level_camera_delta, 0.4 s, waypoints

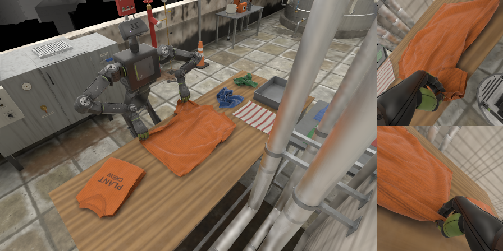R -351 1068 1031, -1 100 -2, 63 0 -78, 0, tips 17 46 121, 21 60 125, 4 58 124, -13 54 122, -28 56 109. L -90 1026 1399, -12 97 22, -45 -25 86, 0, tips 16 -47 121, 23 -59 125, 4 -57 124, -12 -54 122, -27 -56 109. Base. Camera 1113, -3 68 73, 100 4 0

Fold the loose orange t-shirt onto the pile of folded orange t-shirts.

R494496507t502518491i499484494m500494498r500500500l500500500 L525496543508501504500t502482490i497516493m501504498r500499500l500499500 B500500500
